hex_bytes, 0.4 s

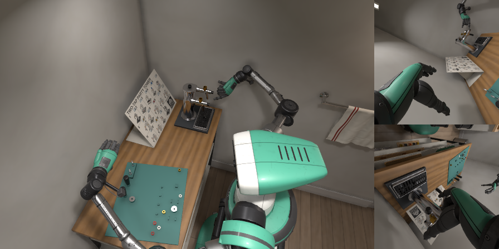R 205 1060 1175, -74 50 46, -26 42 -87, 71, tips 15 -12 123, 15 106 123, 7 43 74, -10 40 66, -21 39 59. L -310 922 592, -25 76 60, -39 49 -78, 96, tips 15 12 123, 21 -106 124, 4 -106 125, -13 -107 122, -28 -104 102. Base. Camera 2084, 1 76 65, 100 -2 0

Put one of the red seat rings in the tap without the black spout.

6899BC8228308AD8BB71D7FE89980D7FF7117E0800800800800800800800800800800800800800800800000800800800800800800800800800800800800800800800800800800
